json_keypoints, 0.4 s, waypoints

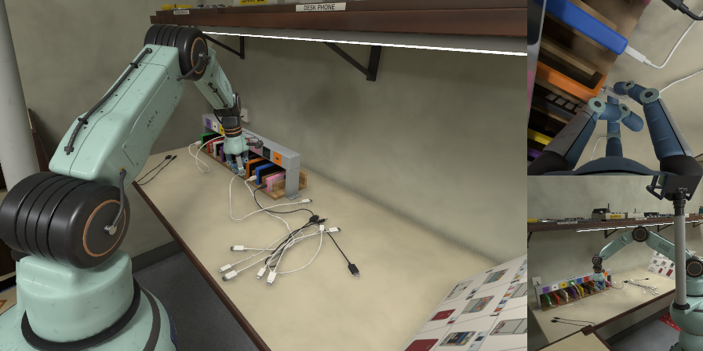R 503 368 49, 14 -5 -99, -99 -1 -14, 16, tips 0 29 102, 9 1 146, -9 1 146. Base. Camera -15 -441 536, 54 70 -46, 80 -60 1
{"arm": {"points": [486.5, 374.2, 167.2, 520.9, 368.0, 51.1, 485.7, 367.6, 46.1], "thumb": [0.0, 28.6, 102.2], "index": [9.2, 0.9, 145.8], "middle": [-9.3, 1.4, 145.7]}, "base": [0.0, 0.0, 0.000]}

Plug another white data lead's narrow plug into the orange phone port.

{"arm": {"points": [487.7, 374.2, 167.1, 525.6, 368.1, 51.4, 483.6, 367.6, 45.4], "thumb": [0.0, 28.7, 102.1], "index": [13.6, 3.6, 146.0], "middle": [-13.7, 3.6, 145.8]}}
